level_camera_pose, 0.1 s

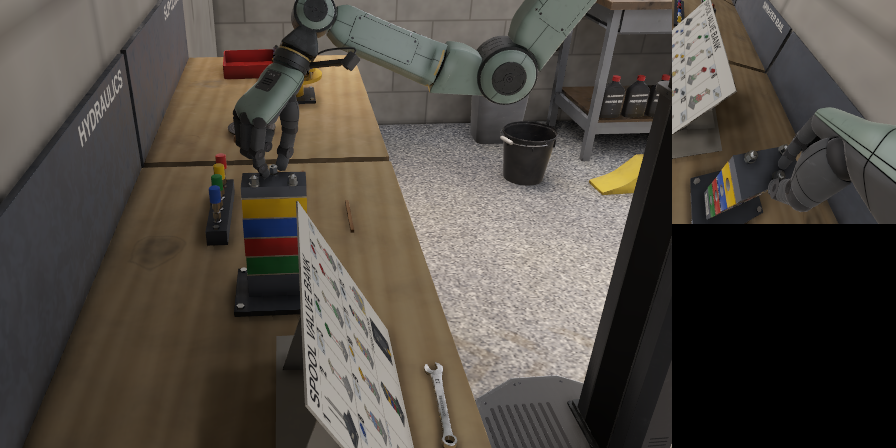R -107 475 1022, 0 100 0, -68 0 -74, 8, tips 21 37 149, 21 76 150, 8 53 89, -13 49 79. Base. Camera 733, 0 50 87, 100 -1 0
R473619505500600500432500426008t500500500i500500500m500500500r500500500 B500500500

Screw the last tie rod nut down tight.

R473619506500600501448501415009t499499500i500501500r500500499
